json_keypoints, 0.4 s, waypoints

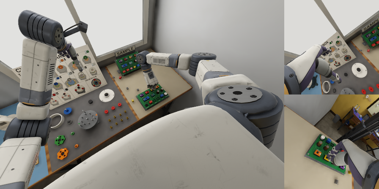R 443 -335 57, 0 0 -100, -100 4 0, 0, tips 15 43 124, 23 50 125, 6 50 125, -10 42 56, -22 42 51. L 609 17 336, 0 0 -100, -100 0 0, 96, tips 15 12 123, 21 -106 124, 4 -106 125, -13 -107 122, -28 -104 102. Base. Camera 107 -36 688, 44 -27 -86, -53 -85 0
{"right": {"points": [443.0, -334.6, 176.8, 453.1, -335.4, 56.8, 433.1, -334.7, 56.8], "thumb": [14.7, 43.0, 123.9], "index": [23.0, 49.8, 125.4], "middle": [5.6, 49.7, 124.6], "ring": [-9.9, 42.5, 56.3], "little": [-21.9, 41.9, 51.1]}, "left": {"points": [609.2, 17.1, 455.8, 551.2, 17.1, 335.8, 667.2, 17.1, 335.8], "thumb": [15.1, 12.0, 123.1], "index": [21.1, -105.6, 124.2], "middle": [4.0, -106.2, 125.3], "ring": [-12.5, -106.9, 121.5], "little": [-28.1, -104.4, 102.2]}, "base": [0.0, 0.0, 0.000]}

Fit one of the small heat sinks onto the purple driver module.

{"right": {"points": [443.1, -335.2, 203.3, 452.4, -335.4, 83.3, 432.5, -334.8, 83.4], "thumb": [16.8, 54.5, 119.8], "index": [21.4, 43.8, 123.0], "middle": [5.4, 45.3, 122.4], "ring": [-10.8, 43.0, 55.8], "little": [-21.3, 40.6, 52.3]}, "left": {"points": [609.4, 17.0, 455.1, 551.4, 17.0, 335.1, 667.4, 17.0, 335.1]}, "base": [0.0, -0.8, -0.001]}
